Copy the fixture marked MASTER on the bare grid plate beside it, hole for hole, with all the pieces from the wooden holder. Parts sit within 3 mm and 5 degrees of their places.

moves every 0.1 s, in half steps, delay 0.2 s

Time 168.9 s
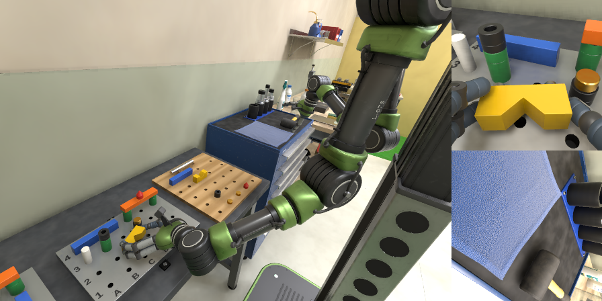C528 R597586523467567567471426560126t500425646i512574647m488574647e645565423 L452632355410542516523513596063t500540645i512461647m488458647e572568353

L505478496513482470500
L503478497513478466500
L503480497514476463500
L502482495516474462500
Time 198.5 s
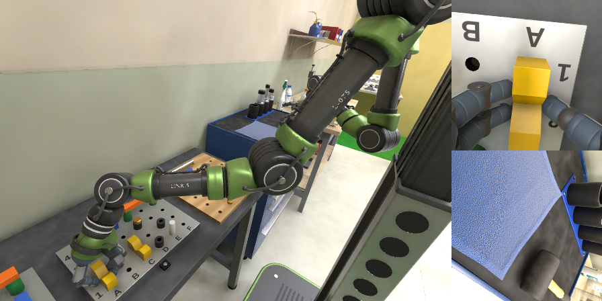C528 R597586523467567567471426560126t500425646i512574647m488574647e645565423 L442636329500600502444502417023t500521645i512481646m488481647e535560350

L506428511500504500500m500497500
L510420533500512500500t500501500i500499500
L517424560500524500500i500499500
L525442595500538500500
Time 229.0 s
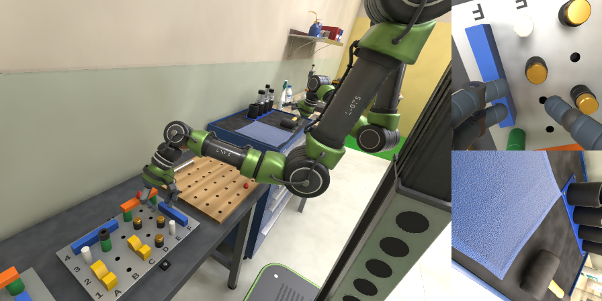C528 R597586523467567567471426560126t500425646i512574647m488574647e645565423 L464621379503600503419504442030t500524645i512477647m488477647e558566359

L501496646506560500500
L502498648506562500500
L502498648506562500500
L501498646508564499500
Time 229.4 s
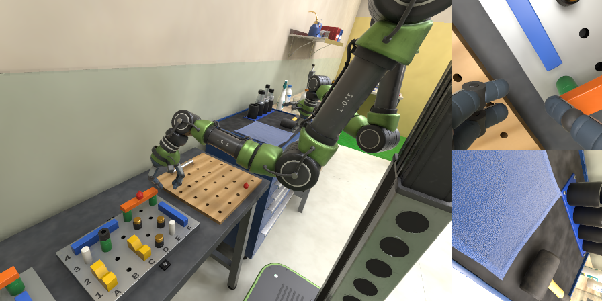C528 R597586523467567567471426560126t500425646i512574647m488574647e645565423 L464619402504600504404505471030t500524645i512477647m488477647e555565363

L502500648508564499500
L502502648508562497500
L502514648508562497500
L501528646508562497500
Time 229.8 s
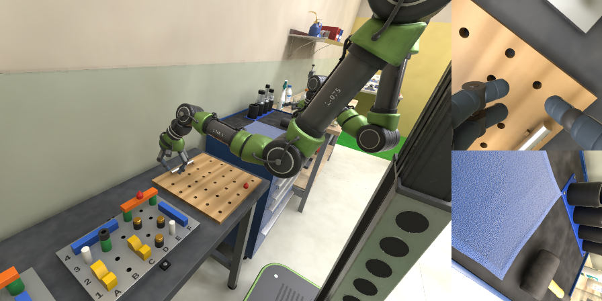C528 R597586523467567567471426560126t500425646i512574647m488574647e645565423 L464619428506600505401506509030t500524645i512477647m488477647e549563371

L500546636506558498500
L500554619506550498500
L500548589506536498500
L502534559504524499500
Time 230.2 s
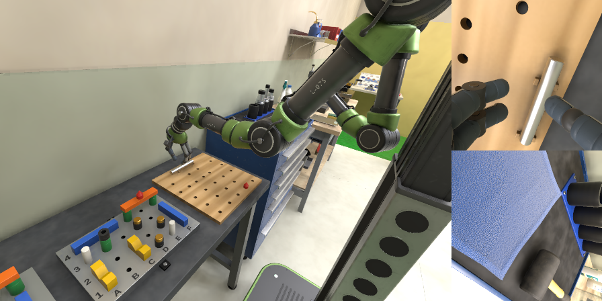C528 R597586523467567567471426560126t500425646i512574647m488574647e645565423 L465624453510599504410507543030t500524645i512477647m488477647e539556383

L502518529
L501506510503506501500
hold
hold
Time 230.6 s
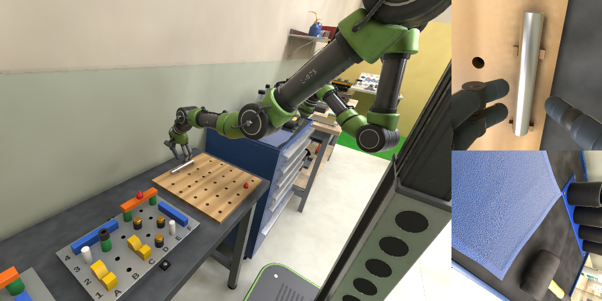C528 R597586524467567567471426560126t500425646i512574647m488574647e645564423 L465630463512599504417508556030t500524645i512477647m488477647e532549393

hold
L501500497
L503502497
L504504494
L506510494
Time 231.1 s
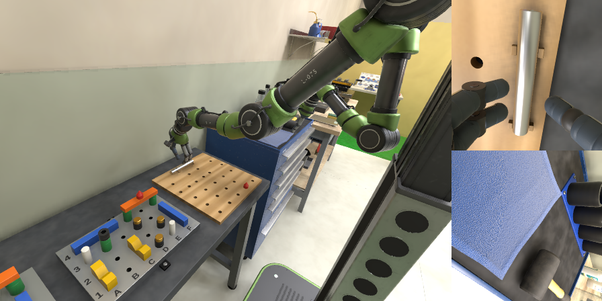C528 R597586523467567567471426560126t500425646i512574647m488574647e645564423 L465630463511599505418507556030t500524645i512477647m488477647e532549393

L506516492
L506524494
L504532494
L503536497
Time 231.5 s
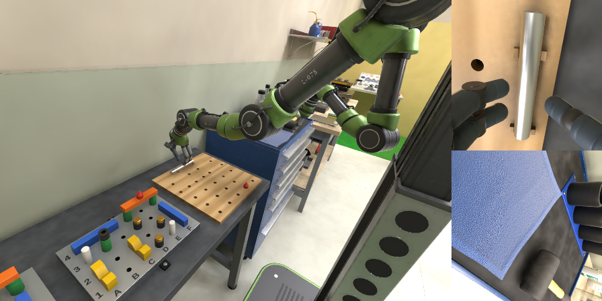C528 R597586523467567567471426560126t500425646i512574647m488574647e645564423 L465632463511599505418507556030t500524645i512477647m488477647e533549392

L501532497
L502522499
hold
Lt500501501
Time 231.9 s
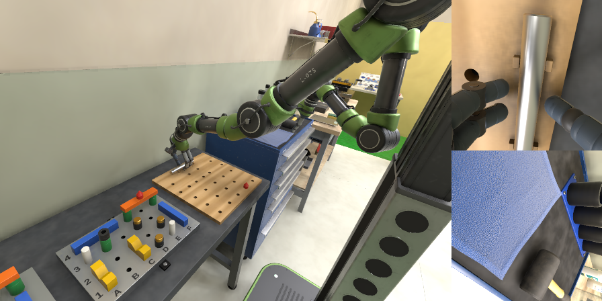C528 R597586523467567567471426560126t500425646i512574647m488574647e645564423 L466638462512599505418507556030t500524645i512477647m488477647e531548394

Lt500502501
hold
L503504497t500503501
Lt500498501i500505500m500504500
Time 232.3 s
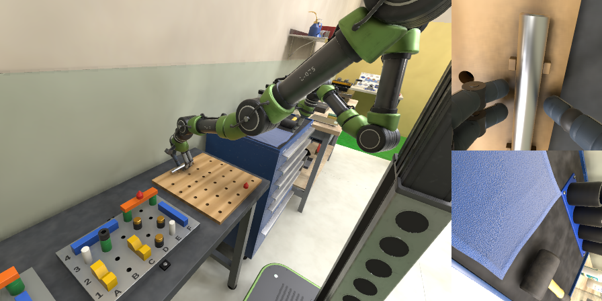C528 R597586523467567567471426560126t500425646i512574647m488574647e645564423 L465639462511599505418506556029t500523645i512477647m488477647e530547395

Lt500497501i500506500m500505500
Lt500496501m500505500
Lt500495500i500506500m500505500
Lt500495500i500501500m500502500
Lt500495500m500500499
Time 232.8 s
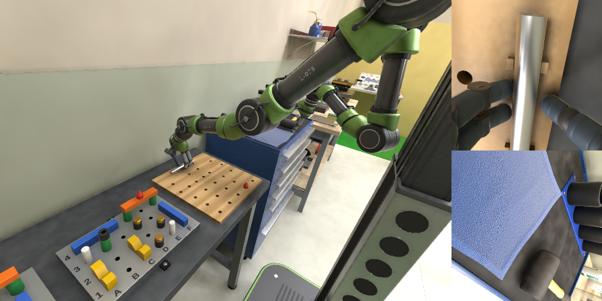C528 R597586523467567567471426560126t500425646i512574647m488574647e645564423 L465639463511599505418506556023t500521646i512481647m488481647e530547395

Lt500495500m500499500
Lt500497500
Lt500495498i500507498m500506499
Lt500491496i500512496m500511497
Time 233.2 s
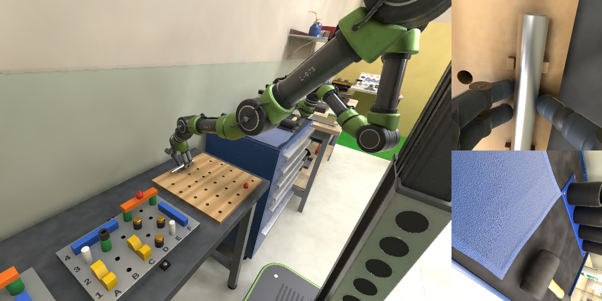C528 R597586523467567567471426560126t500425646i512574647m488574647e645564423 L465639463511599505418506556018t500516646i512481647m488481647e530547395

Lt500487494i500515495m500514495
Li500513495
Lt500487494
hold
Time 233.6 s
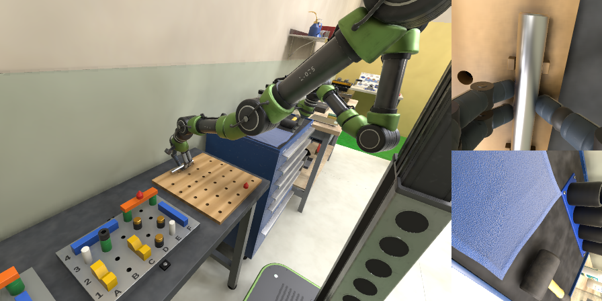C528 R597586523467567567471426560126t500425646i512574647m488574647e645565423 L465639463511599505418506556015t500515645i512483647m488483647e530547395

Lt500487495
hold
hold
L503492497
L503478497
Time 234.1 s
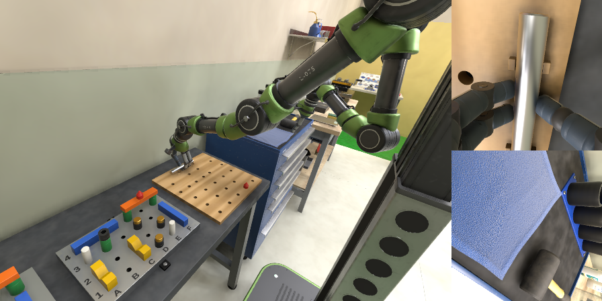C528 R597586523467567567471426560126t500425646i512574647m488574647e645564423 L465639463511599505418506556014t500515644i512484646m488484646e530547395

L503450497
L501422497
L500406487500492500500
L498398471500480500500
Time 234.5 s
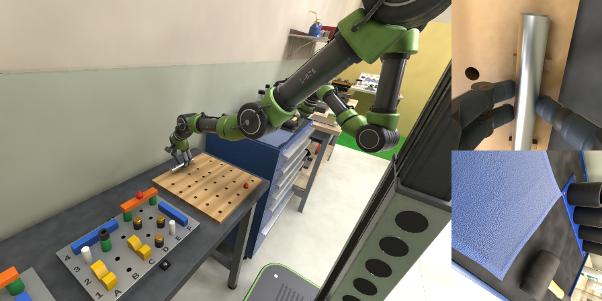C528 R597586524467567567471426560126t500425646i512574647m488574647e645565423 L465635462511599505418507556014t500515645i512484646m488484646e532549393

L494402441499460498500
L490412412499438498500
L486434384499418498500
L485456367500404500500
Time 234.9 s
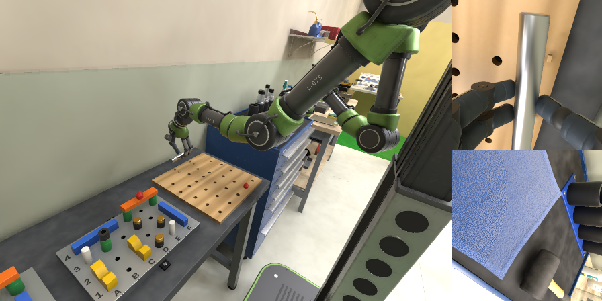C528 R597586524467567567471426560126t500425646i512574647m488574647e645564423 L465618456511599507410507544014t500515645i512484646m488484646e537554387

L483478357500396500500
L484490353498394501500
L484496353498394501500
L482498354498394501500
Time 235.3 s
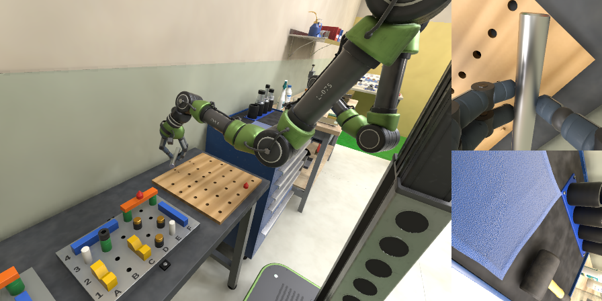C528 R597586523467567567471426560126t500425646i512574647m488574647e645564423 L462611431505599512402507482014t500515645i512484646m488484646e545561375

L482498356498394501500
L482500354497392499500
L482498354497392499500
L484498353497392499500
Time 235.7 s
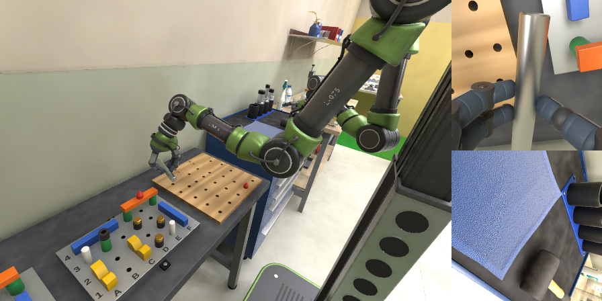C528 R597586523467567567471426560126t500425646i512574647m488574647e645565423 L458611407497599513431507428014t500515645i512484646m488484646e546563369

L484498355497394499500
L484500355497394499500
L482500356497394499500
L480504354498394501500
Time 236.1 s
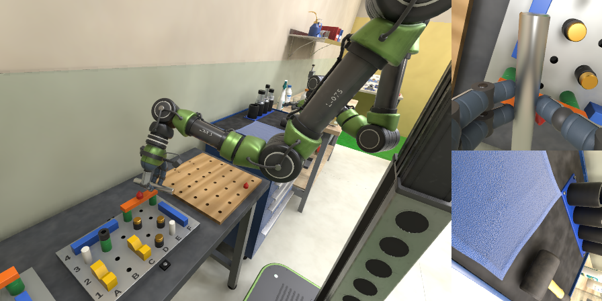C528 R597586523467567567471426560126t500425646i512574647m488574647e645565423 L455612382491599509487508401014t500515645i512484646m488484646e543562365

L473516354499396503500
L468532356500400506500
L474548367499406504500
L484554383501416502500
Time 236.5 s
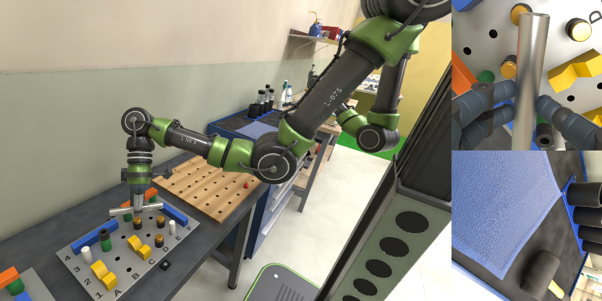C528 R597586523467567567471426560126t500425646i512574647m488574647e645565423 L450615358486599502547508412014t500515645i512484646m488484646e535560359

L501546413499434496500
L509532442500452494500
L513514472500474494500
L509502488
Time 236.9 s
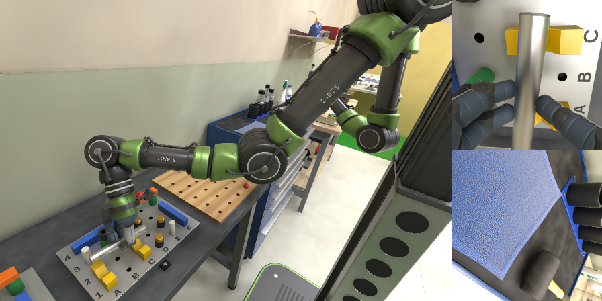C528 R596586523467567567471426560126t500425646i512574647m488574647e645565423 L448624341488599496579507440014t500515645i512484646m488484646e527556354

hold
hold
hold
hold
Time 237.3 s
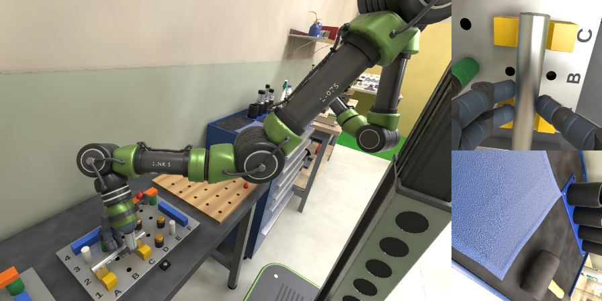C528 R597586523467567567471426560126t500425646i512574647m488574647e645565423 L449624339490599495582506444014t500515645i512484646m488484646e526555353

hold
hold
L503494501
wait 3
L506502500500498500500
L506508500
L506514500
L504516501
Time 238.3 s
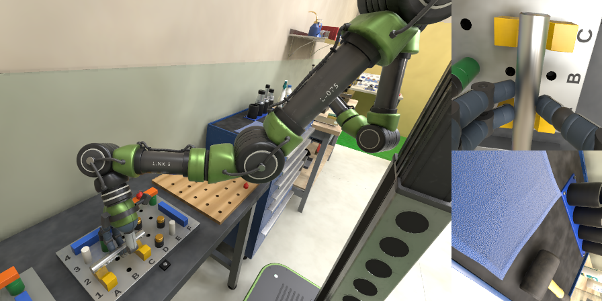C528 R597586523467567567471426560126t500425646i512574647m488574647e645565423 L449625339490599495583506444014t500515645i512484646m488484646e526555353

L504520501
L504522501
L503522501
L502518499
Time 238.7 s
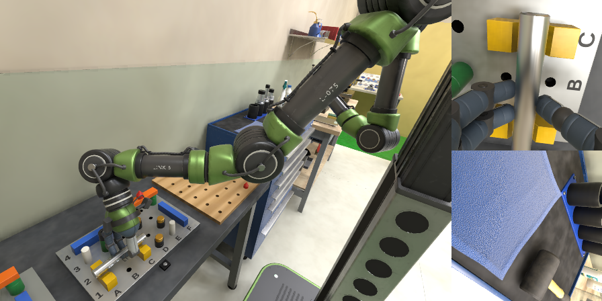C528 R597586523467567567471426560126t500425646i512574647m488574647e645565423 L449629339490599495583506444014t500515645i512484646m488484646e526555353

hold
hold
L504498501
hold
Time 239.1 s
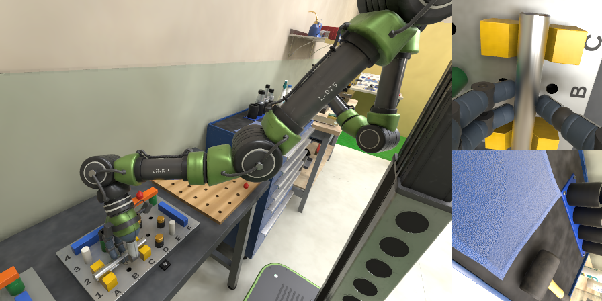C528 R597586523467567567471426560126t500425646i512574647m488574647e645565423 L449632339490599495583506444014t500515645i512484646m488484646e525554353

hold
L503498501t500494498i500506498m500506498
Lt500501500i500501500m500501500
L503496501t500502500i500499500m500499500
L504492501t500502500i500497500m500497500
L504484501t500503500i500496500m500496500
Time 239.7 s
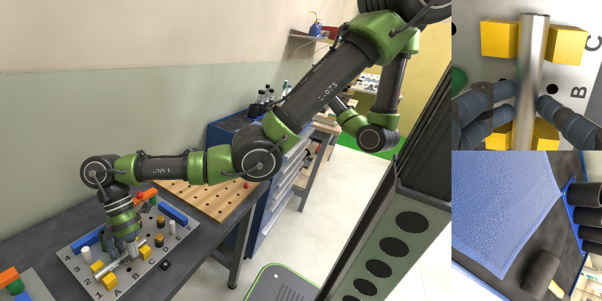C528 R597586523467567567471426560126t500425646i512574647m488574647e645564423 L449632339490599495583506444017t500517645i512483647m488483647e524554353

L503474501499502503500t500503500
L501458508499510504500t500503500
L504448518500520506500t500503501
L525454540499538504500
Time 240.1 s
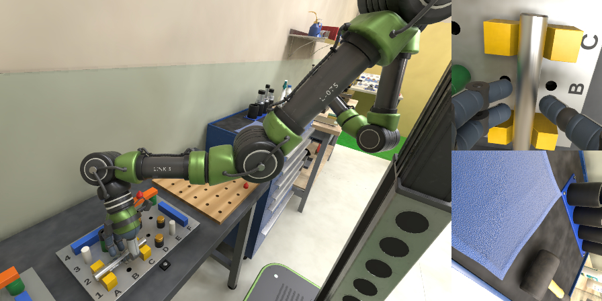C528 R597586523467567567471426560126t500425646i512574647m488574647e645565423 L449629339489599495582506444024t500520645i512479647m488479647e525555353

L554470561500552500500
L585486582498566494500t500501500
L602492595499576492500
L607496602499582492500
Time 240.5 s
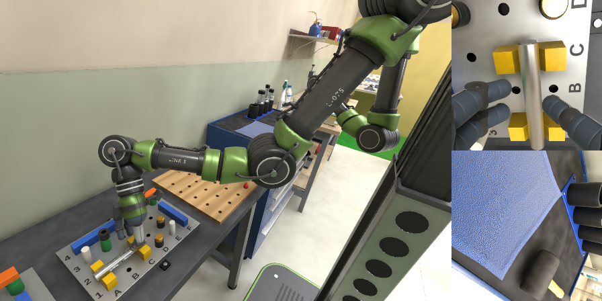C528 R597586523467567567471426560126t500425646i512574647m488574647e645565423 L454622347487599498567508426026t500522646i512479647m488479647e534559355

L603498603499586492500
L598500603498586494500
L596500604499588496500
L596500604499588496500
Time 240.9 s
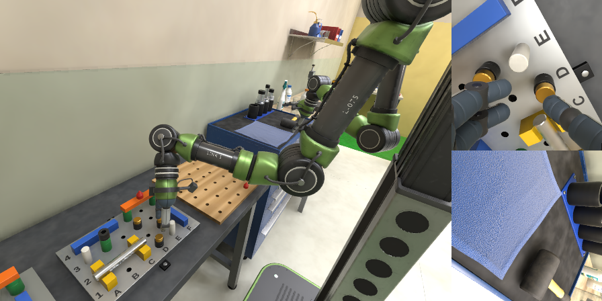C528 R597586523467567567471426560126t500425646i512574647m488574647e645565423 L472622364491600502525504403027t500523646i512479647m488479647e554566358

L596498604499588496500
L596498602499586498500
L594500602499586498500
L595500604499588498500
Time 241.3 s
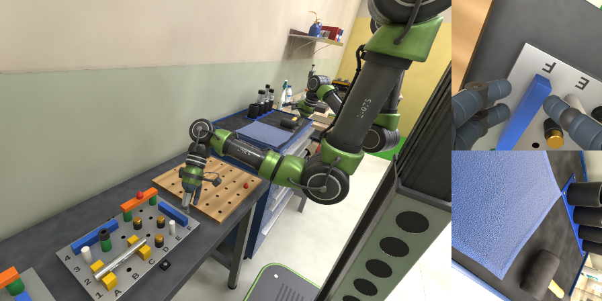C528 R597586523467567567471426560126t500425646i512574647m488574647e645565423 L488622382495600504473502404027t500523646i512479647m488479647e569568355

L595500604499588498500
L595500606499588498500
L595500606499586498500
L595500606497588499500
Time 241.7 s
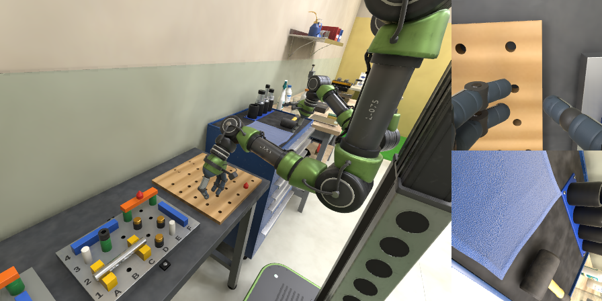C528 R597586523467567567471426560126t500425646i512574647m488574647e645565423 L505622400498600504429501430027t500523646i512479647m488479647e577567349

L595500606497588499500
L595506606497588499500
L595514604499586498500
L587528596500580500500
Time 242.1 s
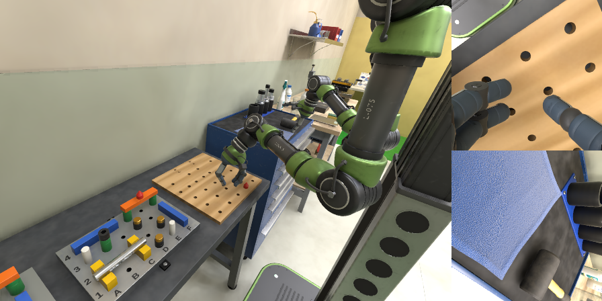C528 R597586523467567567471426560126t500425646i512574647m488574647e645565423 L521622418500600501403500475027t500523646i512479647m488479647e577567345

L577538585500570500500
L560538566502552499500
L541530545502536499500
L521518524
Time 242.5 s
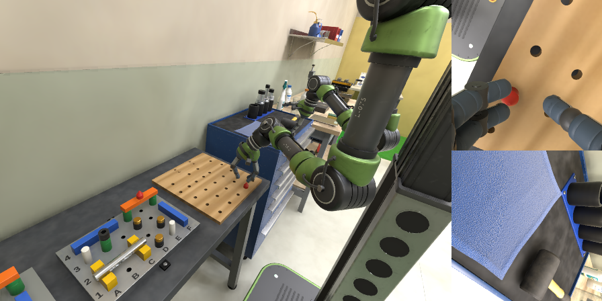C528 R597586523467567567471426560126t500425646i512574647m488574647e645565423 L537627435499600499403499525027t500523646i512479647m488479647e574567347

L510508509501508497500
hold
hold
hold
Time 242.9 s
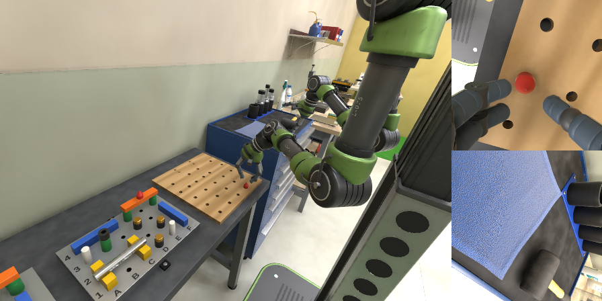C528 R597586523467567567471426560126t500425646i512574647m488574647e645565423 L539630438500600500406500533027t500523646i512479647m488479647e574567348

hold
hold
L499500498
L499500496
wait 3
